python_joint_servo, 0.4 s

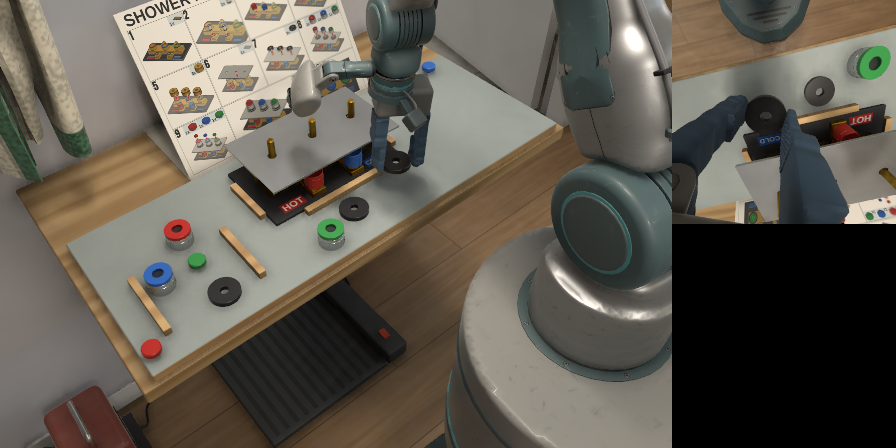R joints 6 29 128 12 21 10, 455 -26 86, 4 7 -100, 45 89 8, 45. Torso joints 185. Camera -152 469 773, 57 -38 -73, -58 -81 -4
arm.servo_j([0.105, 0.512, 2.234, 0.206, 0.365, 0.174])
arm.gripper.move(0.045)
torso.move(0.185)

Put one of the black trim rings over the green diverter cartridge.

arm.servo_j([0.097, 0.510, 1.983, 0.078, 0.574, 0.914])
arm.gripper.move(0.038)
